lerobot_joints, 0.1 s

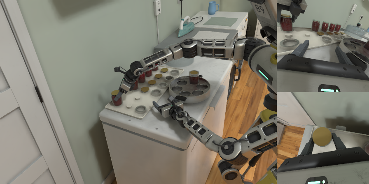R joints 89 30 -109 43 -96 42 32, 722 -333 916, 61 -10 -79, -16 -99 0, 59. L joints 48 -3 -78 65 -19 2 -115, 477 -262 897, 37 -93 -9, -93 -37 0, 90. Torso joints 402. Base. Camera 566 759 1619, 3 -84 -54, -99 3 -10
{"right_j1.pos": 89.1, "right_j2.pos": 29.7, "right_j3.pos": -108.9, "right_j4.pos": 43.4, "right_j5.pos": -95.7, "right_j6.pos": 42.0, "right_j7.pos": 32.3, "right_grip.pos": 54, "left_j1.pos": 48.0, "left_j2.pos": -3.2, "left_j3.pos": -77.9, "left_j4.pos": 65.2, "left_j5.pos": -19.4, "left_j6.pos": 2.4, "left_j7.pos": -114.7, "left_grip.pos": 81, "t1.pos": 402.0, "forward.pos": 0.0, "left.pos": 0.0, "turn_left.pos": 0.0}

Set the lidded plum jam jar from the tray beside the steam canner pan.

{"right_j1.pos": 90.6, "right_j2.pos": 30.6, "right_j3.pos": -109.0, "right_j4.pos": 45.3, "right_j5.pos": -96.0, "right_j6.pos": 43.1, "right_j7.pos": 33.0, "right_grip.pos": 43, "left_j1.pos": 47.9, "left_j2.pos": -3.1, "left_j3.pos": -77.9, "left_j4.pos": 65.5, "left_j5.pos": -19.5, "left_j6.pos": 2.3, "left_j7.pos": -114.7, "left_grip.pos": 81, "t1.pos": 402.0, "forward.pos": 0.0, "left.pos": 0.0, "turn_left.pos": 0.0}
